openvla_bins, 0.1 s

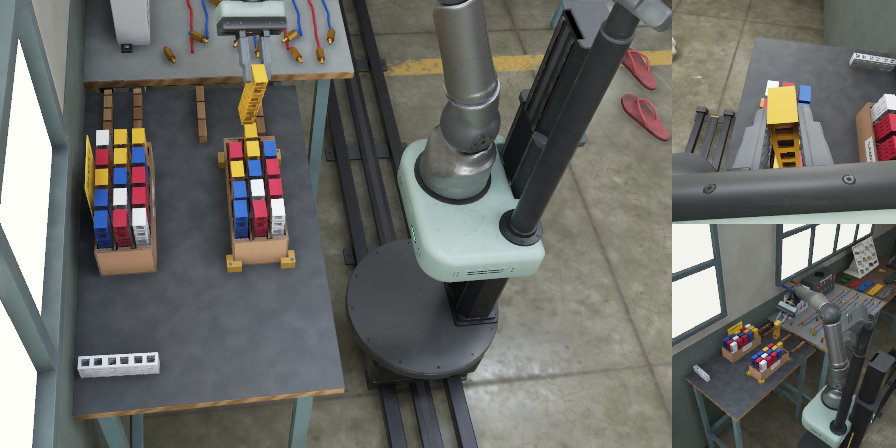R -134 -252 1354, 10 99 1, -93 10 -35, 22. Base. Camera 2093, 9 -57 -81

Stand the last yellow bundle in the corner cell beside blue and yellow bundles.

132 127 141 120 138 130 33 128 128 128
